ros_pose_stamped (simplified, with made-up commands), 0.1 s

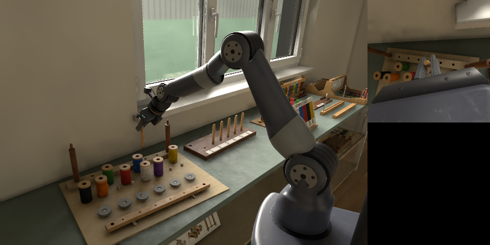R 701 -171 200, 64 -9 -76, -14 -99 0, 12. Base. Camera 120 703 649, 37 -85 -38, -91 -41 1
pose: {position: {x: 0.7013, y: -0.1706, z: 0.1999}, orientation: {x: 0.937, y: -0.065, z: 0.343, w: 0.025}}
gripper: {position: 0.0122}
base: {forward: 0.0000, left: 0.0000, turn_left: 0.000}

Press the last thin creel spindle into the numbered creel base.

pose: {position: {x: 0.6681, y: -0.2124, z: 0.2022}, orientation: {x: 0.937, y: -0.063, z: 0.343, w: 0.025}}
gripper: {position: 0.0002}
base: {forward: -0.0002, left: -0.0001, turn_left: 0.000}
